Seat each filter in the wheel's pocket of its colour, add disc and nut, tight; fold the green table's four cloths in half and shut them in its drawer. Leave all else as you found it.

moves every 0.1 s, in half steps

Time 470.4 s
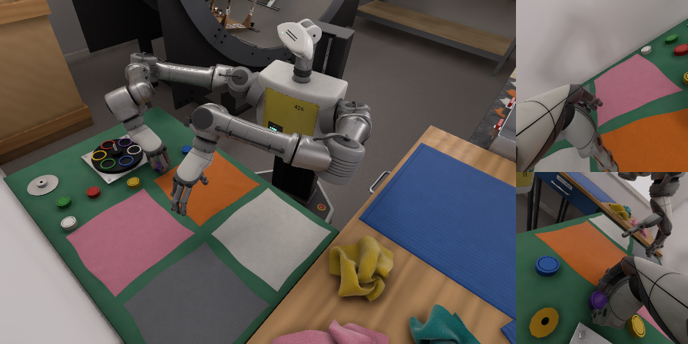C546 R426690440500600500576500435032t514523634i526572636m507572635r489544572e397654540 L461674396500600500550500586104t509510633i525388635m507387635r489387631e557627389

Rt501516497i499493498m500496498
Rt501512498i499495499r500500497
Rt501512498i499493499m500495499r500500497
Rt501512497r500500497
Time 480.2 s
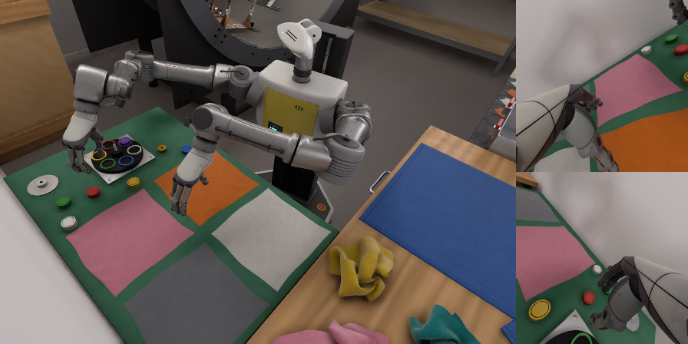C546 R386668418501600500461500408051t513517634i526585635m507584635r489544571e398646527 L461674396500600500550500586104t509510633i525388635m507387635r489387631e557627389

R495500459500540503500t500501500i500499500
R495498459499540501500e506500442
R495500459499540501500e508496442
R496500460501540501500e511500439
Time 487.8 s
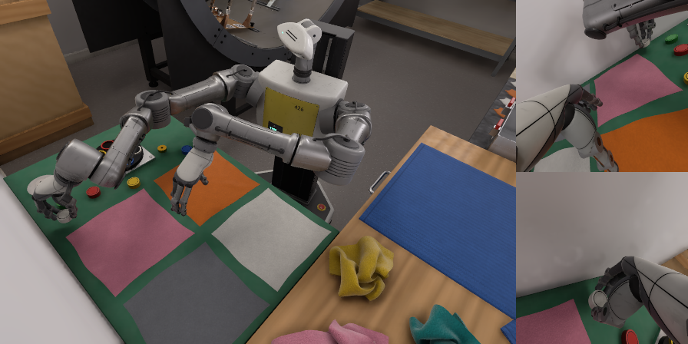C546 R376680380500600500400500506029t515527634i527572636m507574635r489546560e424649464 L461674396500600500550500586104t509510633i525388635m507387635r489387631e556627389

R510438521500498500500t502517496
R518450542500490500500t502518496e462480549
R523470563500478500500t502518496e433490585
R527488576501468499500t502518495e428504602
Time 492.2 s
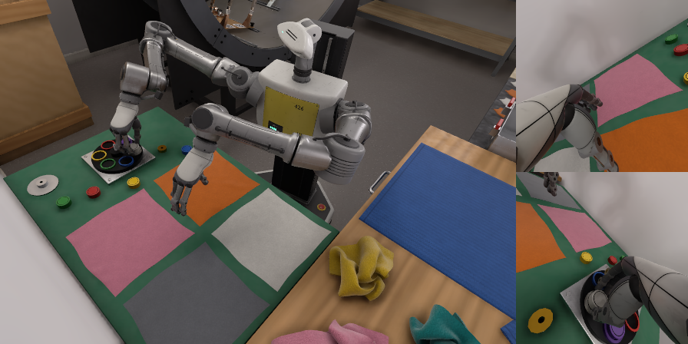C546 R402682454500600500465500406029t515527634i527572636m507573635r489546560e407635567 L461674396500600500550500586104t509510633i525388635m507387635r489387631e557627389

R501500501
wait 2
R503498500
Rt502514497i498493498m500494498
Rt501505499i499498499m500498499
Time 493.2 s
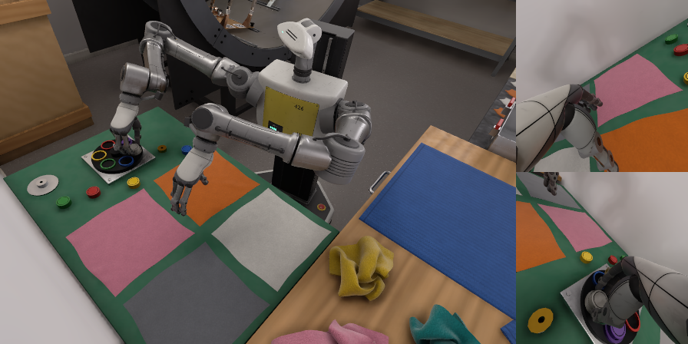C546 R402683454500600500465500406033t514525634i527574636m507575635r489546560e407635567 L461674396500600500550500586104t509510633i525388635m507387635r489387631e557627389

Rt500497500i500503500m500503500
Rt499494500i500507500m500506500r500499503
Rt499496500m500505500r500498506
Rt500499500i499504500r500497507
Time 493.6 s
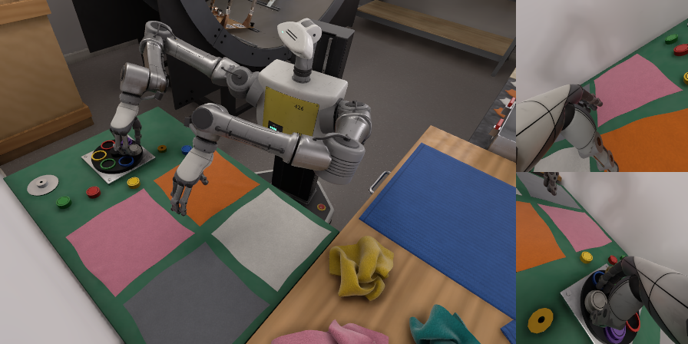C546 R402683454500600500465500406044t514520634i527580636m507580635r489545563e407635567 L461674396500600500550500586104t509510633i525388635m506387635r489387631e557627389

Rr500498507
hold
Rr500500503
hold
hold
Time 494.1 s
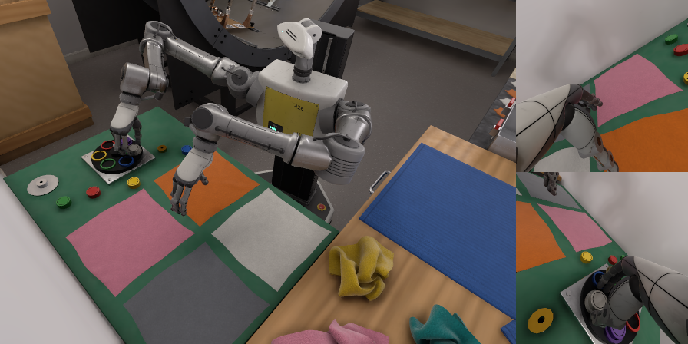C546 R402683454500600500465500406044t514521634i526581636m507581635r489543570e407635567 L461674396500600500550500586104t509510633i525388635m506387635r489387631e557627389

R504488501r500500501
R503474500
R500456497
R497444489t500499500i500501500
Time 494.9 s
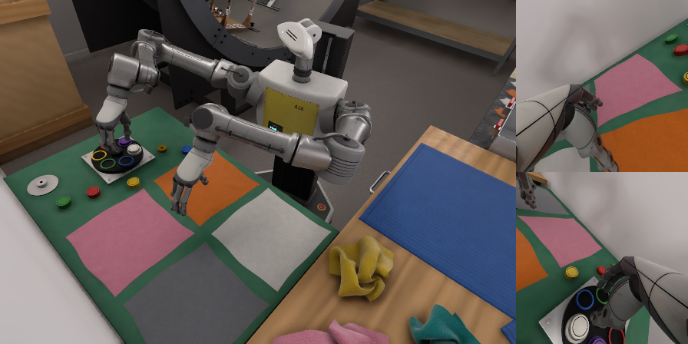C546 R397671443501600500458501409046t514520634i526582636m507582635r489543571e402639553 L461674396500600500550500586104t509510633i525388635m506387635r489387631e557627389

R464496413499520501500t500498500i500502500m500502500
R464498413500520503500i500501500m500501500
R464500413500520503500t500498500i500502500m500502500
R464502413499520504500
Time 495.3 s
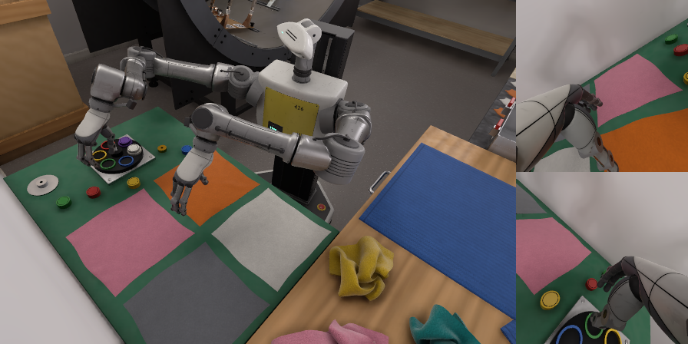C546 R389670425501600501446501416049t513518634i526583636m507584635r489543571e398646531 L461674396500600500550500586104t509510633i525388635m507387635r489387631e557627389

R465514417499520504500
R470528427500520503500
R480546454499516501500
R492556479497510503500e500526486
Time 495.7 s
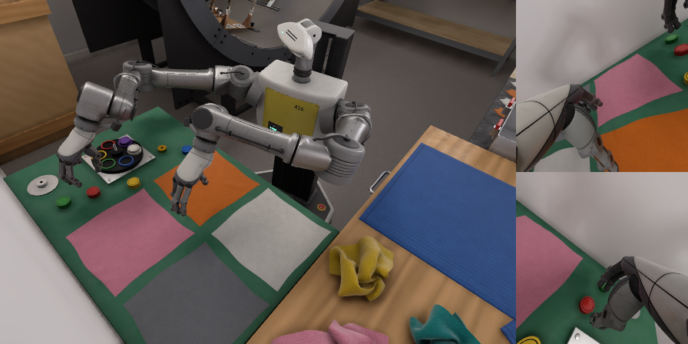C546 R382676410501600501435502424051t513517634i526584636m507585635r489543571e399651515 L461674396500600500550500586104t509510633i525388635m507387635r489387631e557627389

R497548497
R501532501
R504516501
hold
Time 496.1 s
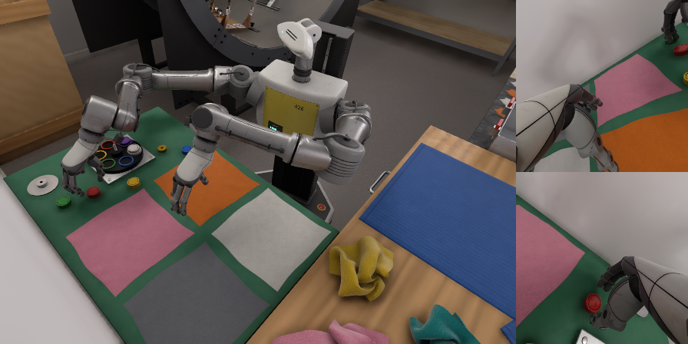C546 R382684410500600500434500425051t513517634i526584636m507585635r489543571e398654517 L461674396500600500550500586104t509510633i525388635m507387635r489387631e557627389

hold
hold
R501500501
R503504500
R503512500
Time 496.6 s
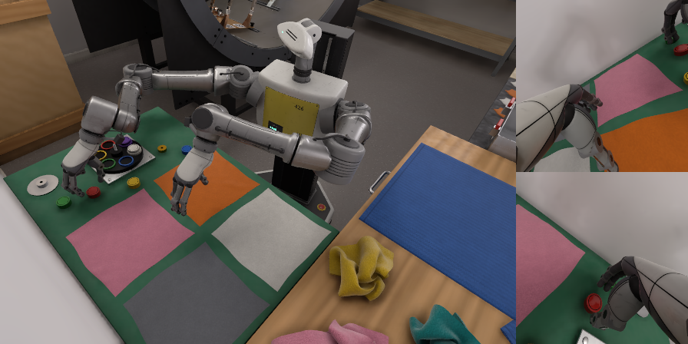C546 R382685410500600500434500425051t513517634i526584636m507585635r489543571e398654517 L461674396500600500550500586104t509510633i525388635m506387635r489387631e557627389

R503516500
R503520500
R504520501
R504514501
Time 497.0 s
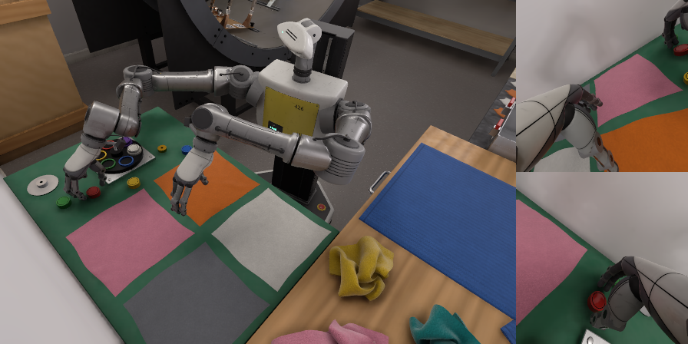C546 R382689409500600500434500425051t513517634i526584636m507585635r489543571e398656517 L461674396500600500550500586104t509510633i525388635m507387635r489387631e557627389

R503508500
hold
hold
hold
Rt501504500i500496500m500496500
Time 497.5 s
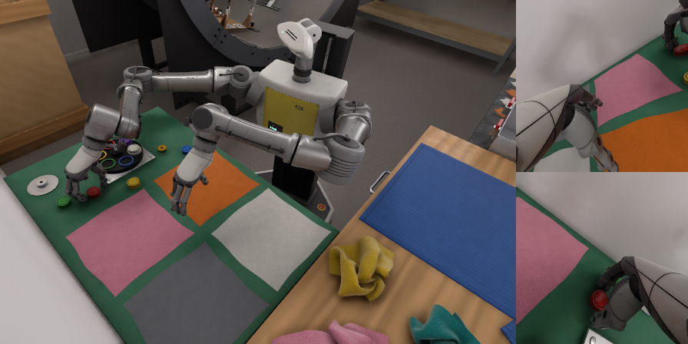C546 R382690409500600500434500425051t513517634i526584636m507585635r489543571e398657517 L461674396500600500550500586104t509510633i525388635m507387635r489387631e557627389

Rt501506500i500494500m500495500
Rm500495500
Rt501505500i500494500m500495500
Rt501504500i500494500m500495500
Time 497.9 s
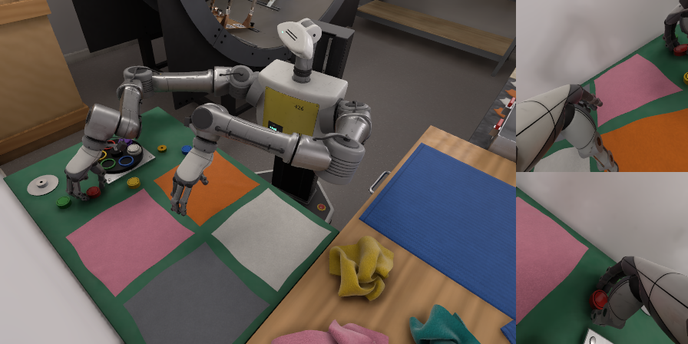C546 R382690409500600500434500425039t514523634i526578636m507579635r489543571e398657517 L461674396500600500550500586104t509510633i525388635m507387635r489387631e557627389

Rt501504500i500494500m500495500
Rt501504500i500494500m500495500
Rt500501500i500498500m500499500
Rt501507499i499496499m500497499r500500499
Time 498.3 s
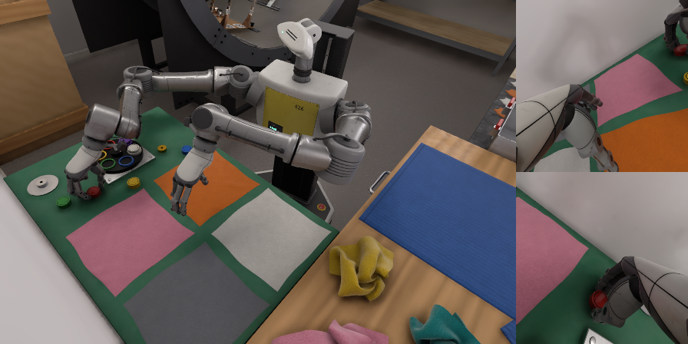C546 R382690409500600500434500425032t514525635i526573636m507575636r489543571e398657517 L461674396500600500550500586104t509510633i525388635m506387635r489387631e557627389

Rt501514497i499494498m499495498r500500497
Rt502519495i499492497m499492497
Rt501518495r500500497
Rt501518495i499490497m500491497r500500497
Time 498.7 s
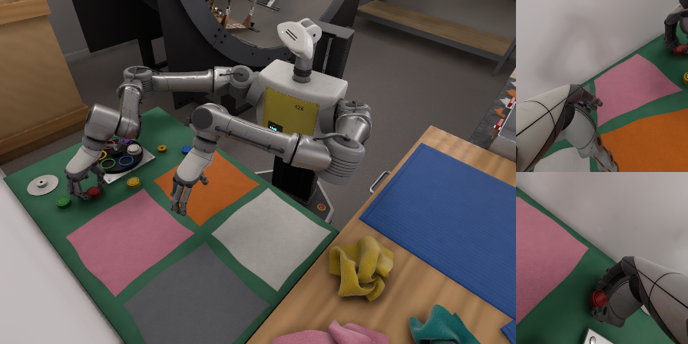C546 R382690409500600500434500425030t515528634i526573635m506574635r489543568e398657517 L461674396500600500550500586104t509510633i525388635m507387635r489387631e557627389

Rt501517496r500500497
Rt501517496i498490498r500500497
Rt501517496r500501497
Rt501518495r500501497
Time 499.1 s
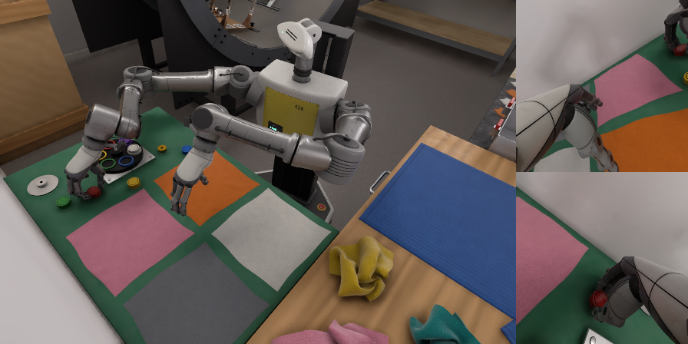C546 R382690409500600500434500425030t515527634i526572635m507574635r489543564e398657517 L461674396500600500550500586104t509510633i525388635m507387635r489387631e557627389

R503492500t501518495r500501497
R503484500t501518495r500501498
R503468503t501518495r500501498
R503452503t501518495r500501499
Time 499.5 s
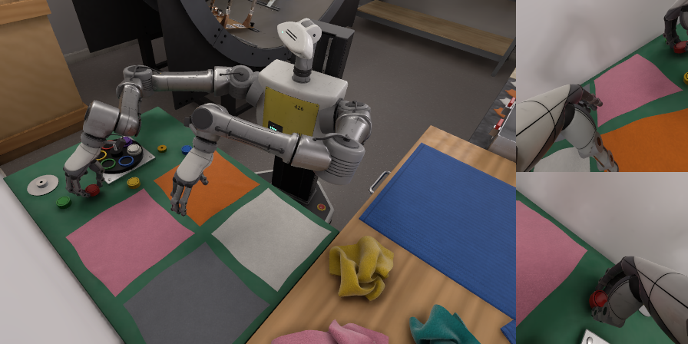C546 R382686410500600500434500425029t515527634i526572636m507574635r489545561e398656517 L461674396500600500550500586104t509510633i525388635m507387635r489387631e557627389

R503434506t501518495r500502499
R502422513t501517495
R499426533t501517495
R497448561t500518495
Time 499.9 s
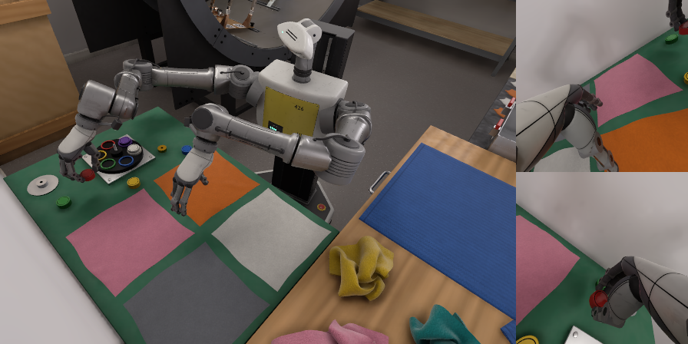C546 R382672414500600500434500425030t515527634i526572636m507574635r489547560e398650518 L461674396500600500550500586104t509510633i525388635m507387635r489387631e557627389

R496472582t500518495
R495488592t500518495e499478588
R495496592t500518495
R495498592t500518495
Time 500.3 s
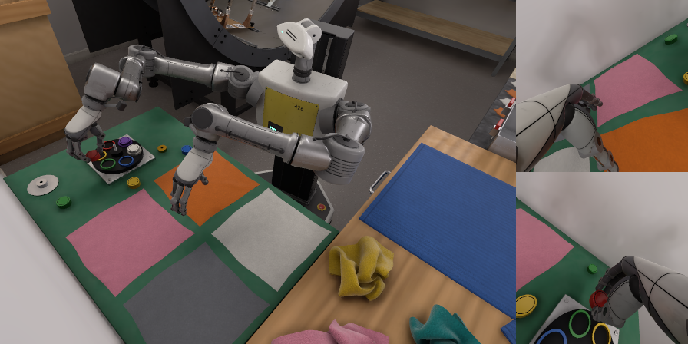C546 R380670430500600499434499425029t515527634i526572636m507574635r489547560e398645536 L461674396500600500550500586104t509510633i525388635m507387635r489387631e557627389

R494498594t500518495
R494498594t500517495
R495502592t500517495
R497508591t500517496
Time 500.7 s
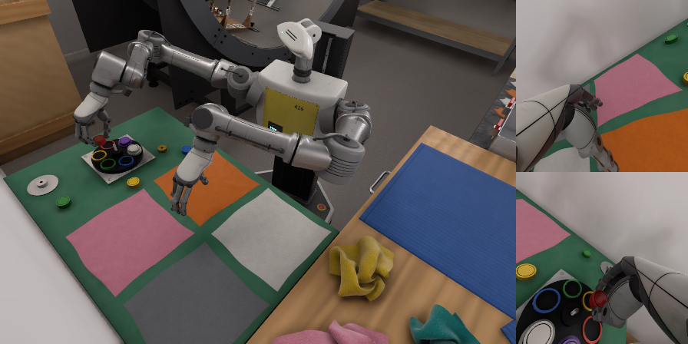C546 R379671451500600499434499425030t515527634i526572636m507574635r489547560e402639556 L461674396500600500550500586104t509510633i525388635m507387635r489387631e557627389

R496522574t500518496
R498538545t500518496
R499542518t500518496
R502534504t500518495
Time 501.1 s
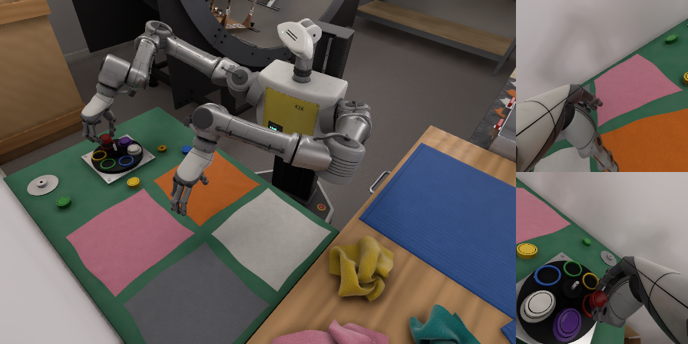C546 R378678459500600500434500425030t515527634i525572636m507574635r489547560e407635567 L461674396500600500550500586104t509510633i525388635m506387635r489387631e557627389

R501518501t500518495
Rt499518495
Rt499518495
Rt499518495
Rt499518495
R504498501t499518495
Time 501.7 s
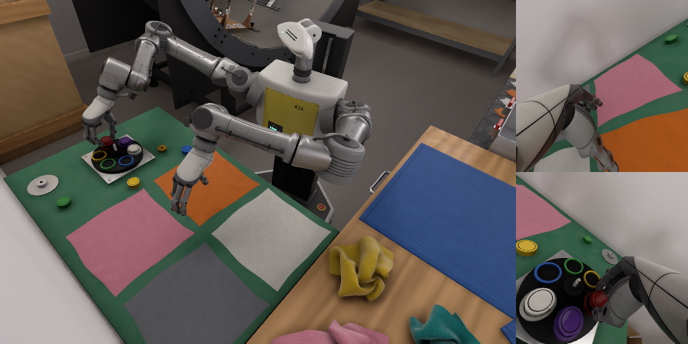C546 R378680459500600500434500425029t515527634i525572636m507574635r489547560e408635568 L461674396500600500550500586104t509510633i525388635m507387635r489387631e557627389

R506500500t499518495
R506502500t499518495
R504504501t499518495
R504504501t499518495
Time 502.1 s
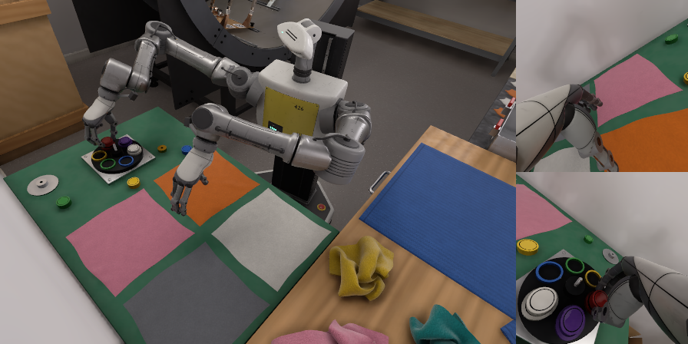C546 R378681459500600500434500425029t515527634i525572636m507574635r489547560e408635568 L461674396500600500550500586104t509510633i525388635m507387635r489387631e557627389

R503504500t499518495
R503506500t499518495
R501506501t499518495
Rt499518495
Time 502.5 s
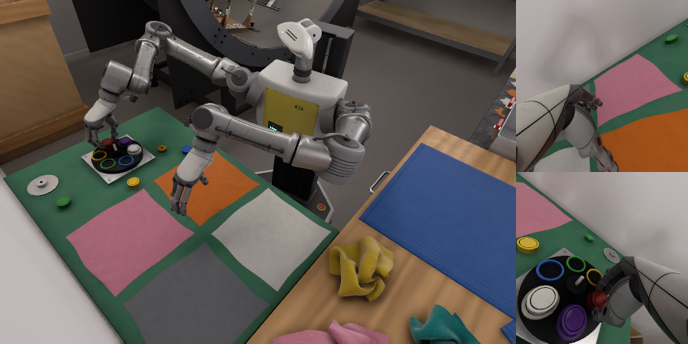C546 R378683459500600500434500425029t515527634i525572636m507574635r489547560e407636568 L461674396500600500550500586104t509510633i525388635m507387635r489387631e557627389

Rt498518495
Rt498518495
Rt498518495
Rt498518495
Rt499509498i500495499m500496499
Rt500501500i500499500m500499500
Rt500499500i500501500m500501500
hold
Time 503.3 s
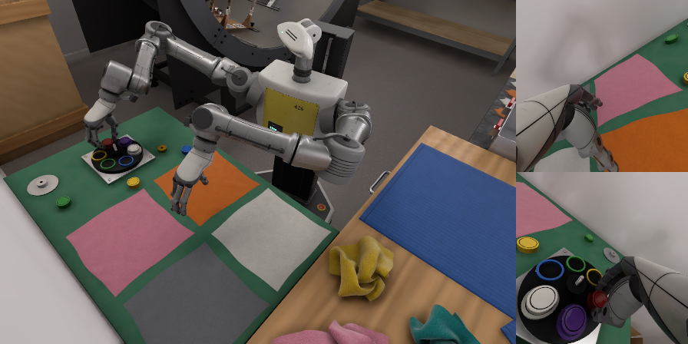C546 R378683459500600500434500425032t514526634i526573636m507574636r489547560e407636568 L461674396500600500550500586104t509510633i525388635m507387635r489387631e557627389

Rt500500499i500501500m500501500
Rt500499500i500501500m500501500
Rt499496500i499506500m500505500
Rt499495500i500507500m500506500r500498505
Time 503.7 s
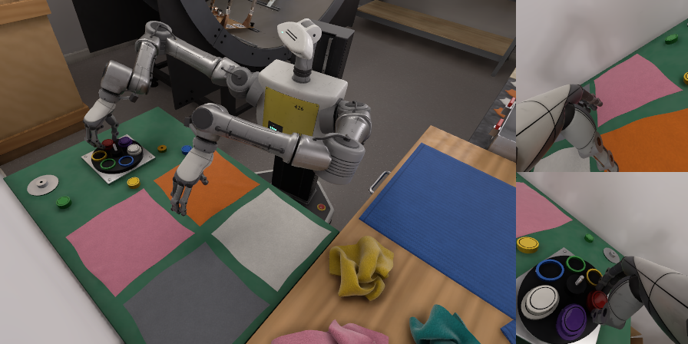C546 R378683459500600500434500425036t514524634i526575636m507577636r489547560e407636568 L461674396500600500550500586104t509510633i525388635m507387635r489387631e557627389

Rt500497500m500504500
Rr500499506
Rr500499506
Rr500499505
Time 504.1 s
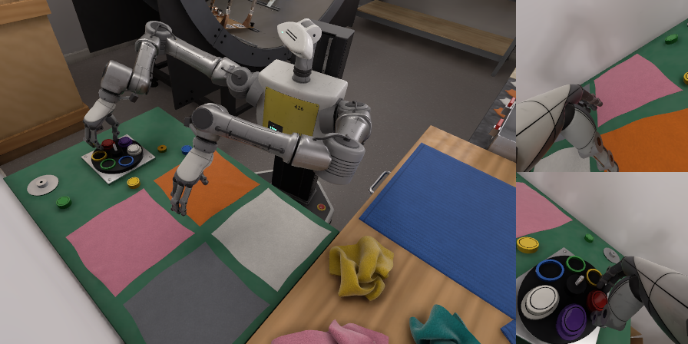C546 R378683459500600500434500425044t514521634i526581636m507581636r489545567e407636568 L461674396500600500550500586104t509510633i525388635m507387635r489387631e557627389

Rr500499504
hold
hold
R503488500
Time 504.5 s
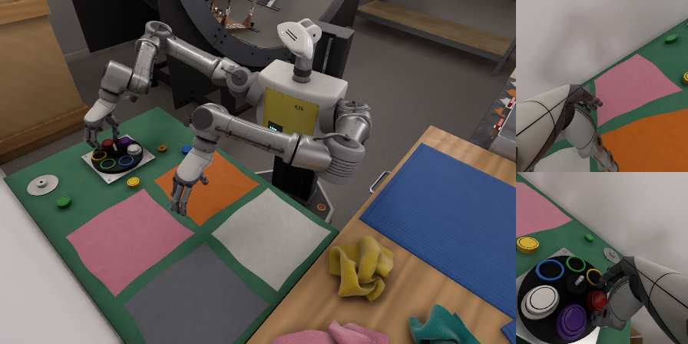C546 R378683459500600500434500425044t514521634i526581636m507581636r489544571e407636568 L461674396500600500550500586104t509510633i525388635m507387635r489387631e557627389

R503474500
R504454498
R511442491t500499500i500501500m500501500
R529448470
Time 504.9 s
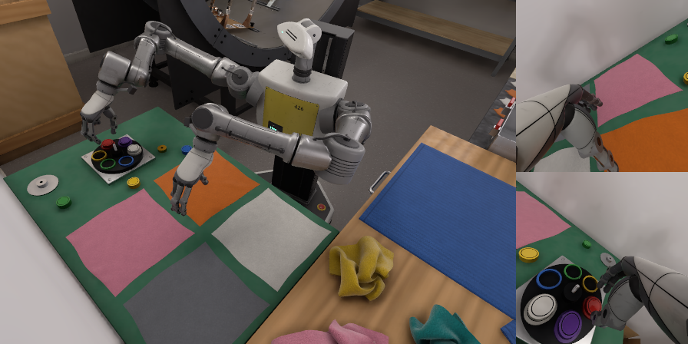C546 R380674458500600500434500425045t514520634i526581636m507582636r489544571e407635567 L461674396500600500550500586104t509510633i525388635m507387635r489387631e557627389

R547464445
R559480429t500499500i500501500m500501500e467528419
R563492425t500499500e469528413
R564496423t500498500i500502500m500502500e474526409
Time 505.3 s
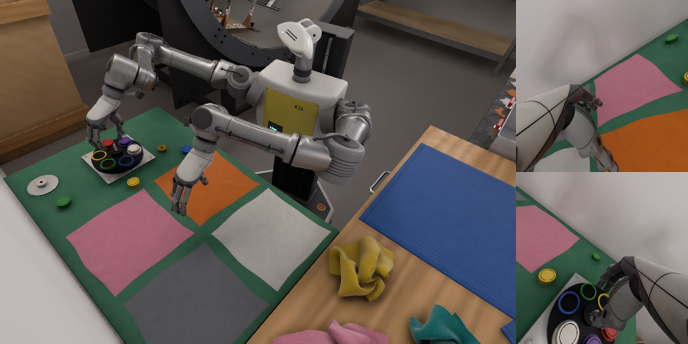C546 R390670446500600500434500425047t513519634i526582636m507583636r489544571e401640552 L461674396500600500550500586104t509510633i525388635m507387635r489387631e557627389

R563498425i500501500m500501500
R563498425t500498500i500502500m500502500
R563502425
R559512429
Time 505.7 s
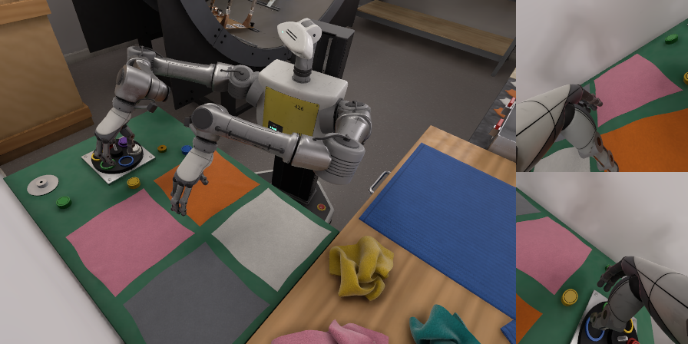C546 R402671430500600500434500425051t513518634i526584636m507585636r489544571e398645533 L461674396500600500550500586104t509510633i525388635m507387635r489387631e557627389

R554528438
R537546461
R518556484
R506548497
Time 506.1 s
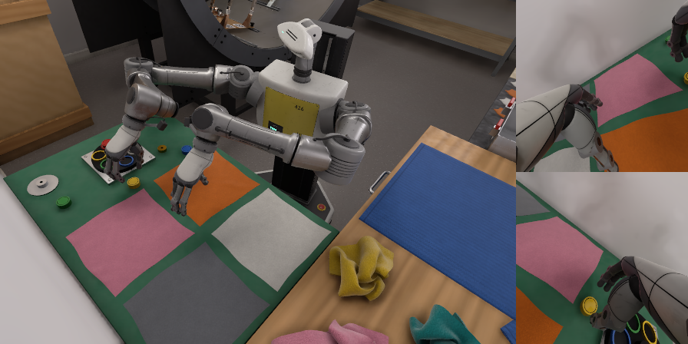C546 R410679421500600500434500425051t513517634i526585636m507585636r489544571e398650523 L461674396500600500550500586104t509510633i525388635m506387635r489387631e556627389

R503532500
R504516501
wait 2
R501496501
hold
